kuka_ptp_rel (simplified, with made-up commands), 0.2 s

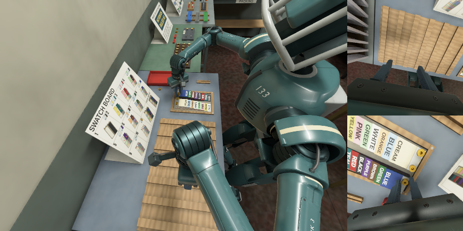R joints 77 55 -85 112 -99 88 109, 421 -235 854, 1 0 -100, 79 61 0, 23. L joints 95 72 -69 126 -72 110 57, 329 290 1031, -1 0 -100, -1 -100 0, 66. Torso joints 341. Base. Camera 331 442 1515, 12 -60 -79, -99 -12 -5

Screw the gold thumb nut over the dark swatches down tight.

R: PTP_REL {A1 0.17, A2 0.26, A3 -0.16, A4 0.05, A5 0.27, A6 -0.44, A7 -24.38}
